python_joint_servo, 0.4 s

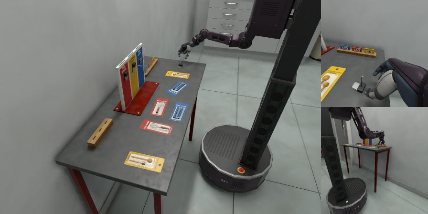R joints 11 16 -14 94 36 -55 24, 508 -79 840, 2 54 -84, 100 -2 1, 23, tips 13 15 105, 13 64 105, 5 36 62, -8 33 56, -18 33 50. Torso joints 739. Base. Camera -11 1162 1459, 39 -68 -62, -87 -49 -1
arm.servo_j([0.188, 0.284, -0.253, 1.646, 0.622, -0.963, 0.418])
arm.gripper.move(0.023)
arm.move_thumb(0.013, 0.015, 0.105)
arm.move_index(0.013, 0.064, 0.105)
arm.move_middle(0.005, 0.036, 0.062)
arm.move_ring(-0.008, 0.033, 0.056)
arm.move_little(-0.018, 0.033, 0.050)
torso.move(0.739)
base.move(0.000, 0.000, 0.000)

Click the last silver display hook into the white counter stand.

arm.servo_j([0.193, 0.258, -0.274, 1.570, 0.628, -0.905, 0.384])
